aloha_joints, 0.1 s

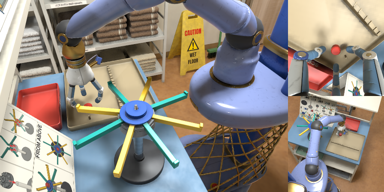R joints -14 51 -39 83 35 59 -130, 593 -92 57, 0 1 -100, -12 99 1, 61, tips 0 -39 147, 33 19 147, -33 19 146. Torso joints 501. Base. Camera 574 536 585, -23 -72 -66, -95 32 -2
[-0.245, 0.888, -0.675, 1.446, 0.610, 1.024, -2.261, 0.43, 0.000, -0.039, 0.147, 0.033, 0.019, 0.147, -0.033, 0.019, 0.146, 0.501, 0.000, 0.000, 0.000]

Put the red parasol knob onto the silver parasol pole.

[-0.245, 0.890, -0.673, 1.450, 0.613, 1.016, -2.261, 0.43, 0.000, -0.039, 0.147, 0.033, 0.019, 0.147, -0.034, 0.019, 0.146, 0.501, 0.000, 0.000, 0.000]
